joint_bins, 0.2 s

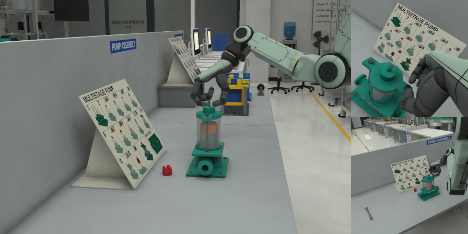R joints 38 19 92 34 -91 -38, 585 -219 186, -4 20 -98, 98 18 0, 5, tips 22 39 128, 24 74 131, 8 52 89, -13 48 80. Torso joints 828. Base. Camera 437 1217 448, 18 -96 -20, -98 -18 -1

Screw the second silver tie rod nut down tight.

122 121 141 113 136 124 12 128 128 128 128 128 128 128 128 128 128 128 128 128 128 128 128
